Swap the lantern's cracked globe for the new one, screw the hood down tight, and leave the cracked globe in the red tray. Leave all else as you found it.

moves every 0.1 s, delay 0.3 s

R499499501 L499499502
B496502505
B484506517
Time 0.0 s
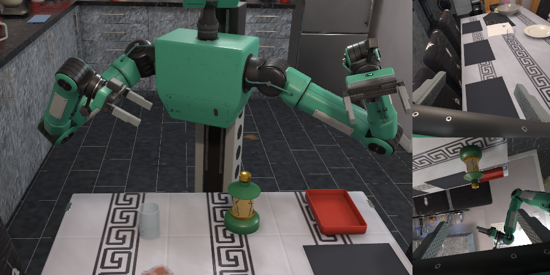C526 R458620522588545486515502599110e375661586 L600601480497541409406531517110e643653566

L502498503 B469511532
B457515544
B451517551
B450517552
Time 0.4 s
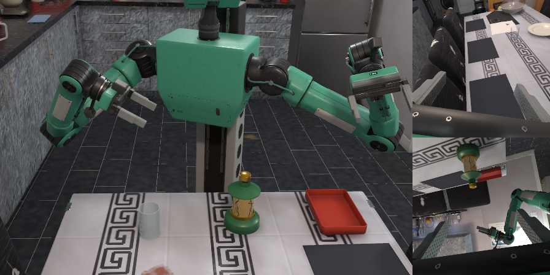C526 R464621523589544489511502599110e378661586 L607602486500541409406531514110e647653571

B454515548
B464512538
R497500500 B478508524
hold
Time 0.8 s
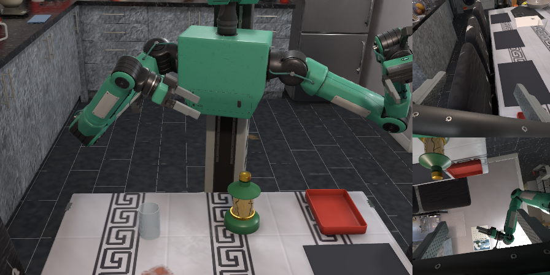C526 R498620537589545502496502600110e401661585 L645601522513541410405530500110e669653609

hold
hold
hold
hold
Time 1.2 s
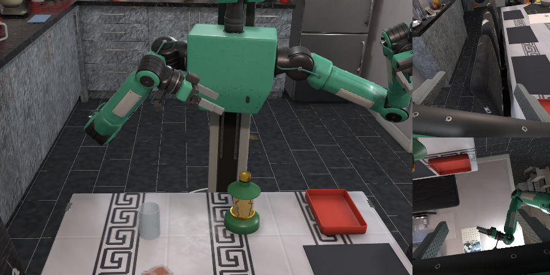C526 R509620543589545507491502600110e413661585 L656601537518541411405531494110e678653630

hold
hold
hold
hold
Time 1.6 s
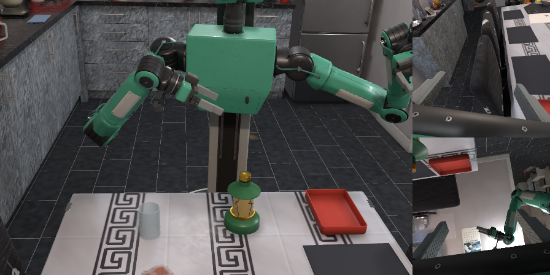C526 R509620543589545507491502600110e413661585 L656601537519541411405531494110e678653630

hold
R502502496499500504460 L489505500500502501500
R505506490499500508460 L478513498501504501500
R509509484499500513460 L467521495502506502500
R511512480498500516476 L458526494502508503500
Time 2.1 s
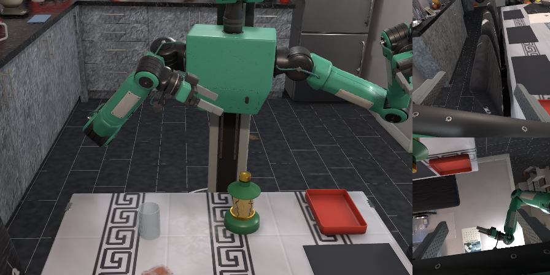C526 R509620543589545507491502600110e413661585 L656601536519541411405531494110e678653630

R512513478497500518500 L453529494501509503500
R512513478498500519500 L452530494502510503500
R511512478498501519500 L452530493502510503500
R511513477497501519500 L452530493502509503500e501497498
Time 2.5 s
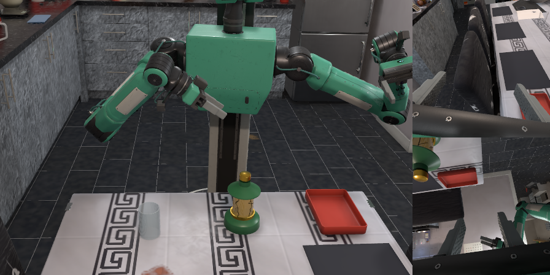C526 R513624536580560507490502599052e417652579 L643610534510544411404528503110e677656630

R510514478497500519500 L451530494502509503500e503494498
R510513479497500519500 L451530494502510503500e503492495
R509514479497501518500 L452530494502510503500e503492492
R509515479497500518500e528471489 L452530494502510504500e501491487
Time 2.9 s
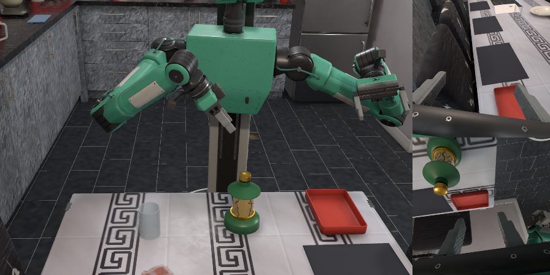C526 R518630525560580505490501599052e425639571 L623623531496546411404523516110e676657629

R509516479498500519500e528466491 L451530495502510504500e497497482
R509516480497500519500e532468492 L452529495502510503500e490511476
R509517481497500518500 L453529494502510503500
R507517482497500517500e535475496 L452530493502510503500
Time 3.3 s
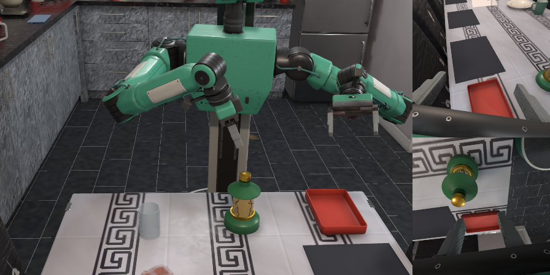C526 R523637516536593503489501599052e437627565 L602637528482548414406518530110e677653626

R505513486498501513500e529480498 L451530494502509503500
R503507491498501509500 L451529494501509503500
R501504497 L452529494501510503500
L452530494502510504500
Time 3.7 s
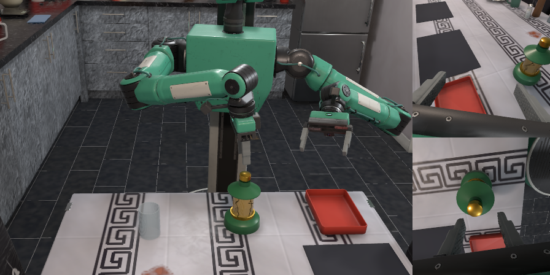C526 R526645507508600501489500599052e451615562 L582651526468550420411513544110e670662615

L453531492503510504500
R499499501500500500500 L455531490502510503500
L460532487502509503500
L464531486502508503500
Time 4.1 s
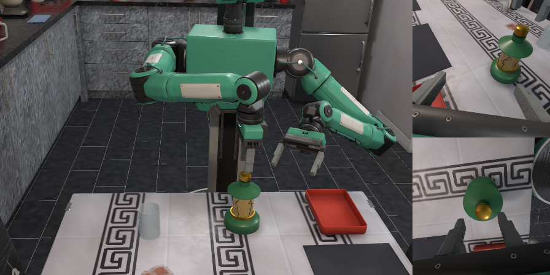C526 R527648504500600500490500599052e456613562 L561664523455550426417507556110e656678607

L473525487501506502500e484508491
L483517489500504501500e491503493
L493508494500503501500e496501496
hold
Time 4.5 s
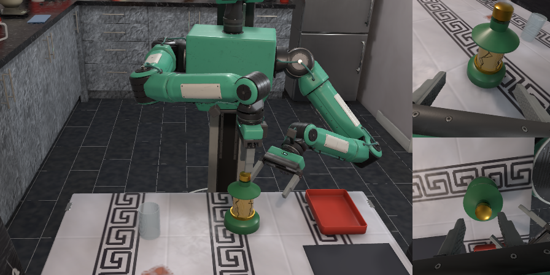C526 R527648504500600500489500599052e457612562 L543678518443551435425501567110e644687602

L500499500
hold
hold
hold
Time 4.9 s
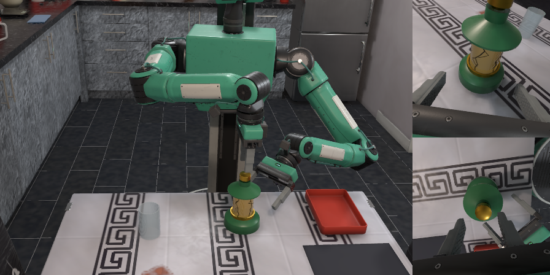C526 R527648504500600500490500599052e457613562 L538683515439550438429500570110e642688600

R499498502 L499498502
R499498503
hold
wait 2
R499501502500521500500 L494504496
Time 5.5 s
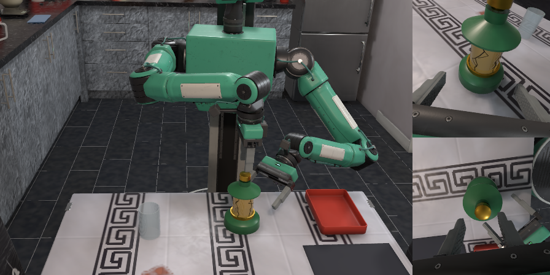C526 R527647504500600500490500599052e456612562 L538683516439550438429500570110e642688600

R499503502499542500500 L488509490
R499505502499550500500 L483512486
R499505502500551500500 L482513485
R500504502500551500500 L483512485
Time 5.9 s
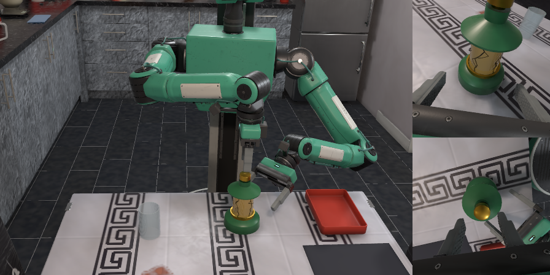C526 R527648505500600500511500599052e456613562 L537685514439550438429500570110e641688600

R500504502499551500500 L485511485
R500504502499551499500 L487510487500499500500
R499505502500551499500e502509499 L489508490
R499505502500551500500e503511499 L493504495
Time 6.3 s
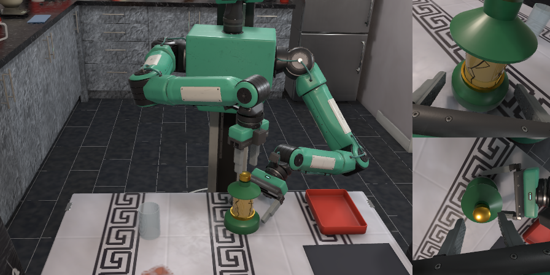C526 R527650505500600500577500564052e456614562 L529690507439550438429500570110e633692596

R499505502500551500500
R500505502499550500500
R499505501499551500500 L499498501
R499505501500551500500
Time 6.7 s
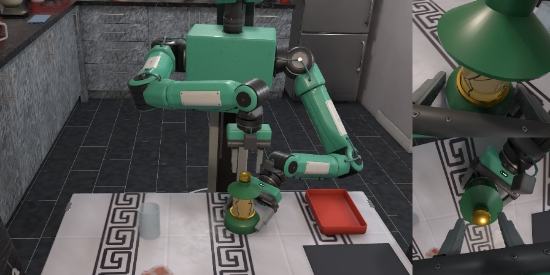C526 R527653505500600500600500493052e456618562 L526694503440550438428500570110e627693594

R499504501500551500500e501499500
R499503502500551500500e499495500
R499502502499551500500
R499503501499551500500
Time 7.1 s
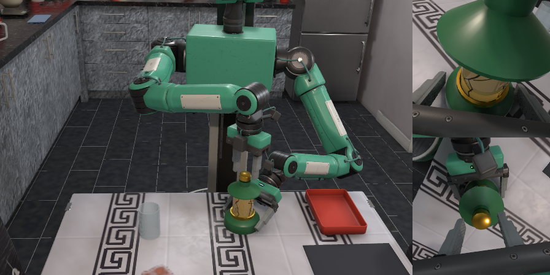C526 R528655505500600500567500426052e456620562 L526693503440550438428500569110e627693594

R499504501500547499500
R499502501500529499500
R499500501500511500500
hold
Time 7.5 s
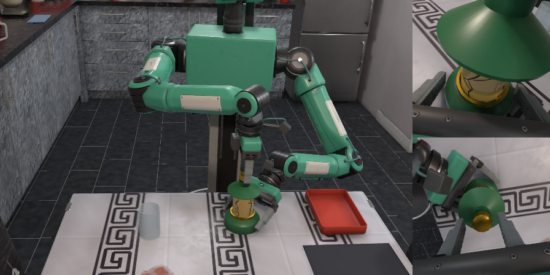C526 R528657505500600500498500400052e455620562 L526693504440550438428500569110e627693594

hold
R499499501500499500460 L500499501500500500460
R499499501500499500460 L500499501500500500460
R499499502500500500460 L499499501500500500460
